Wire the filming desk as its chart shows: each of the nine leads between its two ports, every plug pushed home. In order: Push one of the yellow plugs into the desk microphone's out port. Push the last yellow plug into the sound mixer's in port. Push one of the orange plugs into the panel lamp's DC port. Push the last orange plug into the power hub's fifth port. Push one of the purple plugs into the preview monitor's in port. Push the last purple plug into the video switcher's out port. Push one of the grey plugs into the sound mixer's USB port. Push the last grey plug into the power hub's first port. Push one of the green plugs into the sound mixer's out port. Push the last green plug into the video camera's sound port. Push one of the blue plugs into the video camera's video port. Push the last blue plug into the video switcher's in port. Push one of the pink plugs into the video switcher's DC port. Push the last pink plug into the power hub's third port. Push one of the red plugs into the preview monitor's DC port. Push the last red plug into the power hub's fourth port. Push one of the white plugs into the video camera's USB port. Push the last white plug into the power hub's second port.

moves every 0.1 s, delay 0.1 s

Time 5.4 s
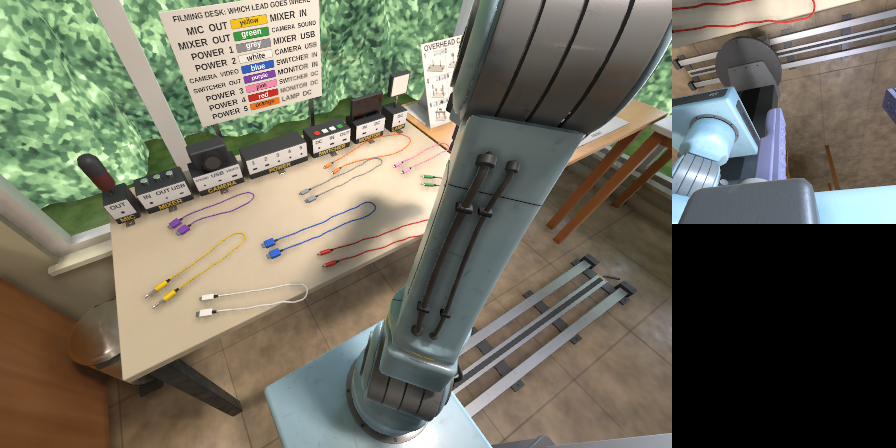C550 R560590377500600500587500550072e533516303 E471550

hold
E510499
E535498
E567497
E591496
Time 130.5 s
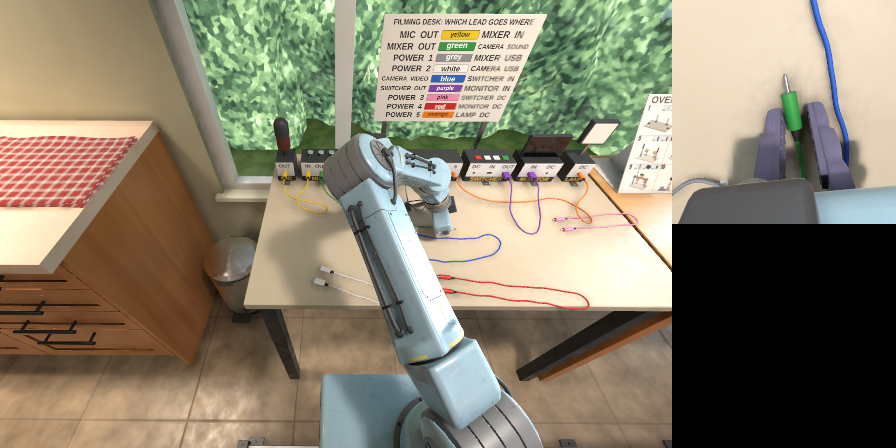C549 R580664393544590496489500401013e509575347 E500549

hold
hold
hold
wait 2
R500491500
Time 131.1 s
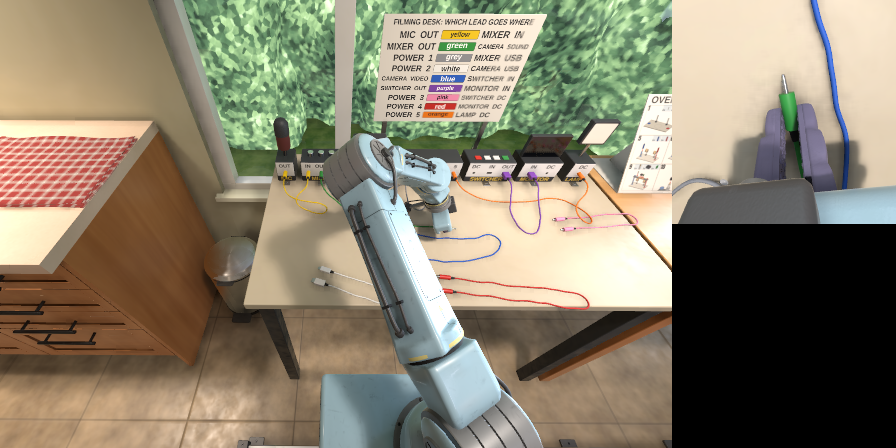C549 R580664393544590496489500401010e509575347 E500549

R499481500500499501500e497490494
R492471503500494503500e500478488
R483467508500488506500e505467483
R472471513500480510500
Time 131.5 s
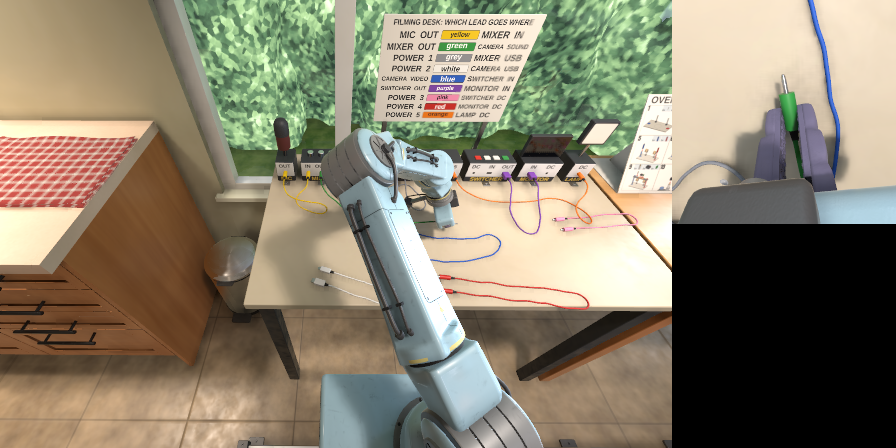C549 R579657393542591497493500400010e509569344 E500549

R462481518499473513500
R457489520497470514500
R455493521495469514500
R454497522495467511500
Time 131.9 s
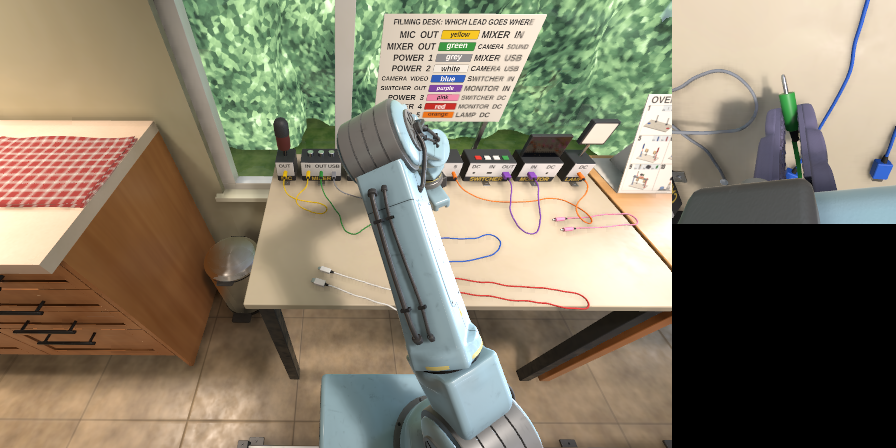C549 R563648401524597508530500405010e515555337 E500549

R451500523496465508500
R450502524500464502500
R450503524505464496500
R452504522510466493500
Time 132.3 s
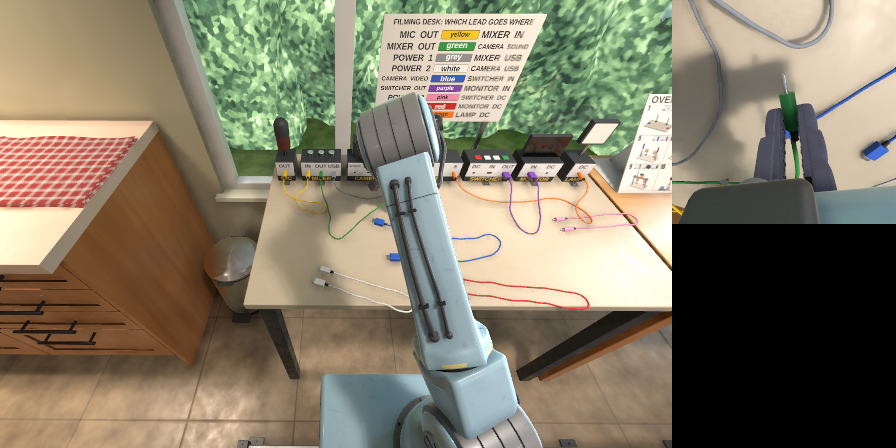C549 R542647411509599511574501433010e519554338 E500549

R456505521513469494500
R458507521515470495500
R460510522515472496500
R470513527512479498500
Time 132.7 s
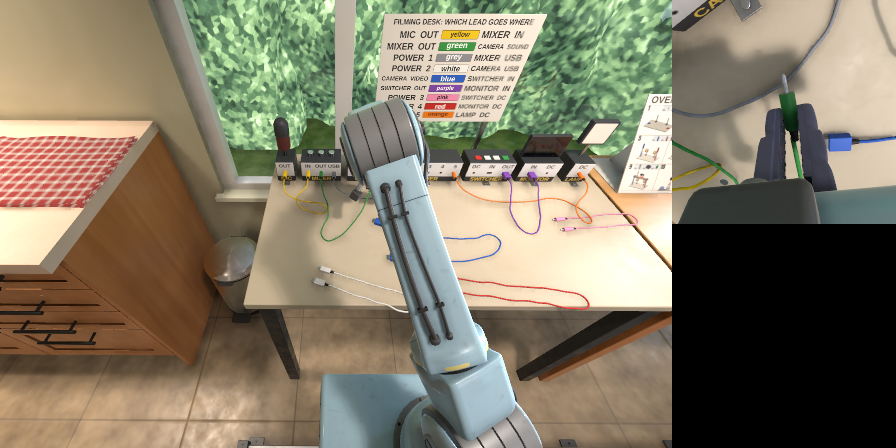C549 R522649420507594532597500477010e514555336 E500549

R482514533508487500500
R493512529504494500500
R498508519
R500504510
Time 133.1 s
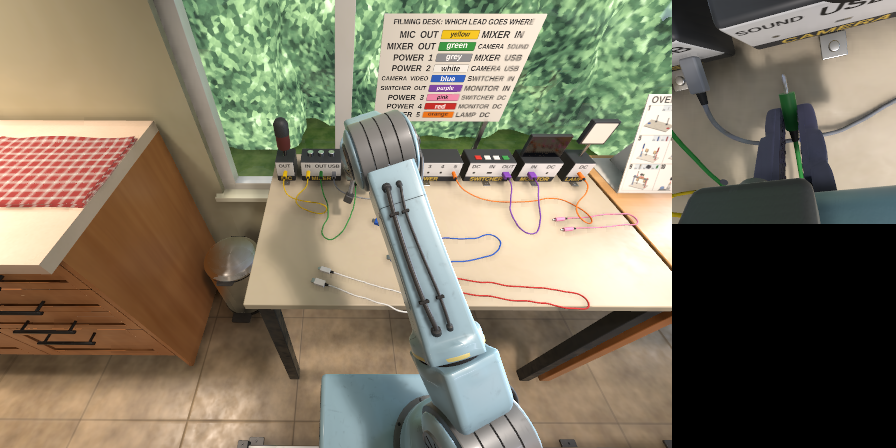C549 R513655432500590544600500500011e515562342 E500549

hold
hold
hold
hold
R501501502499499501500
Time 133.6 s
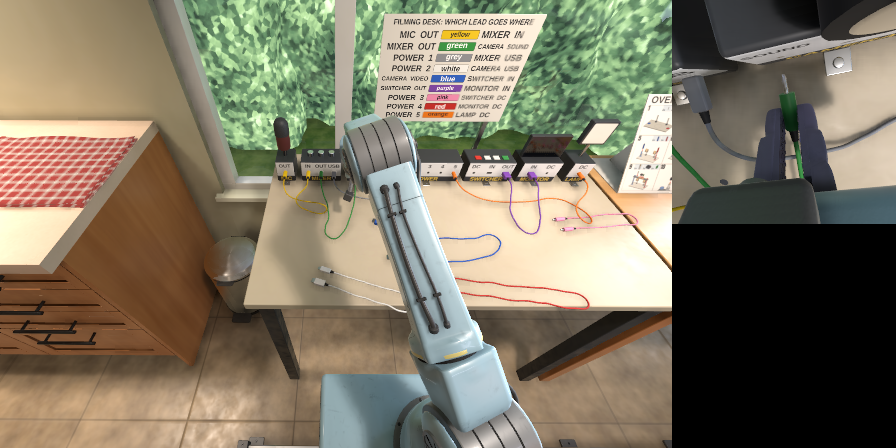C549 R513656435500589545600500500010e515565344 E500549

R501502504
R501501505
R500500505
R501499506
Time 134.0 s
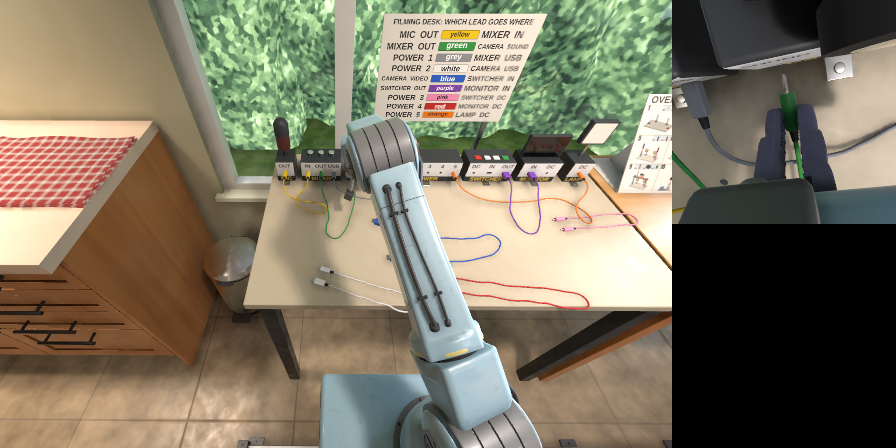C549 R513656436499590544600501501010e516566345 E500549

R501500506
R500500505
R500500505
R500500506
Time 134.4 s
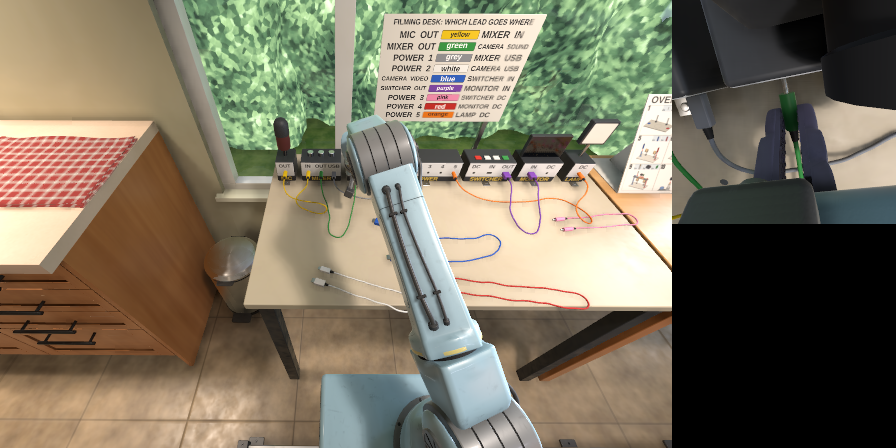C549 R513656439499590544600501500010e517568346 E500549

R500500507
R500500507
R500500507
R500500508
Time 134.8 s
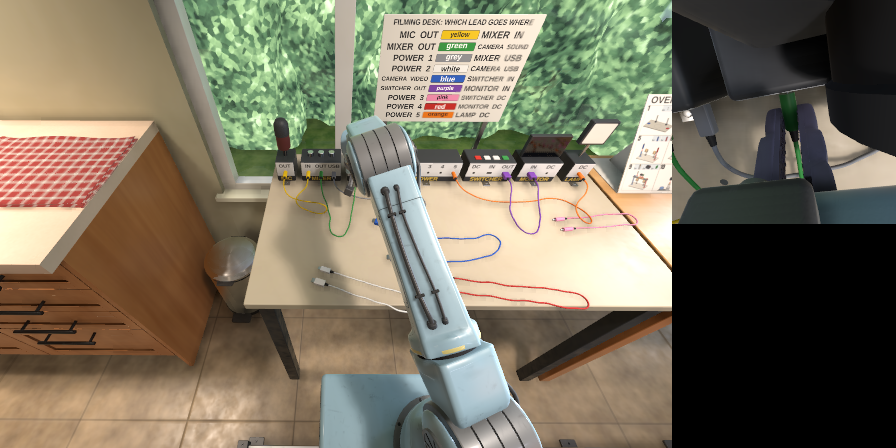C549 R513656441499590543600501500010e517570348 E500549

R500500509
R500500507
hold
hold
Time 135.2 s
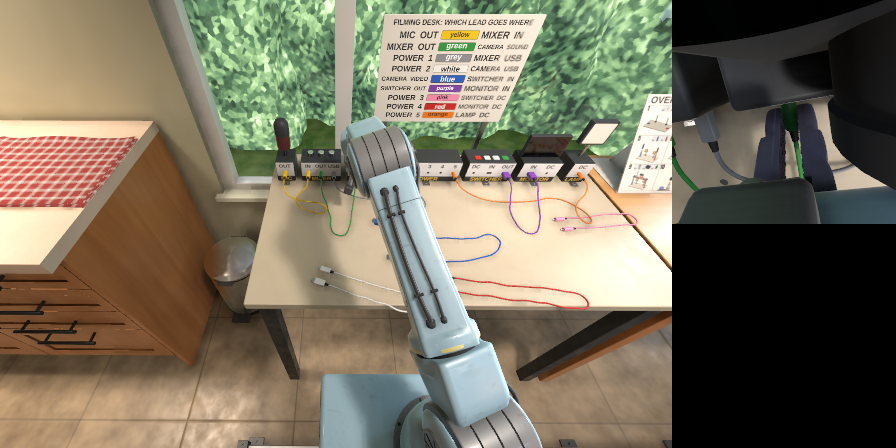C549 R513656442499590543600501500010e517571349 E500549

R500500504
R500500502501499500510
R500500501
hold
hold
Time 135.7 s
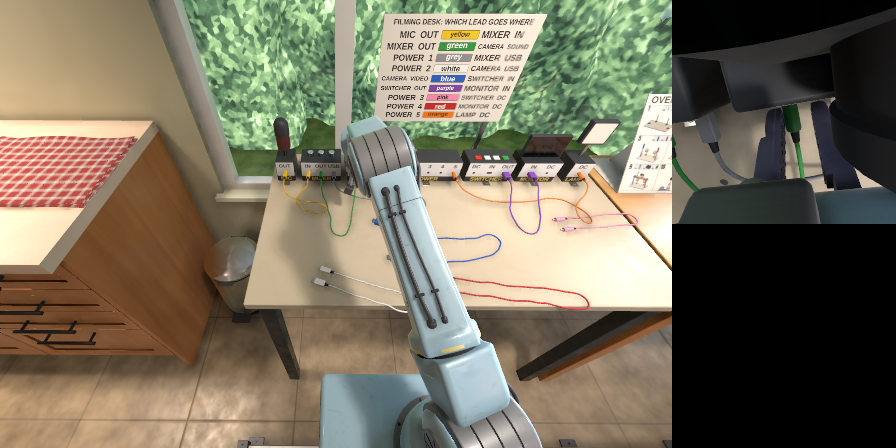C549 R513656442499590543600501501021e517571348 E500549

R501499499
R500493496
R499486492
R498480484
